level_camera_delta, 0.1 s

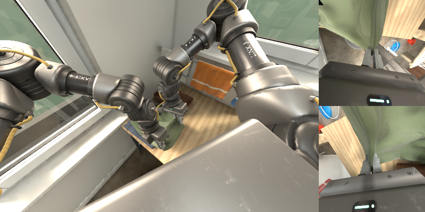R 102 489 273, 31 91 -26, -71 41 58, 8. L 8 473 146, 31 92 -26, 71 -40 -58, 8. Base. Head -25 53. Camera 723, 0 79 61, 100 0 0

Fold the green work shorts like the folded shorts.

R496500503500499499498 L497500502500499500499 B498500493
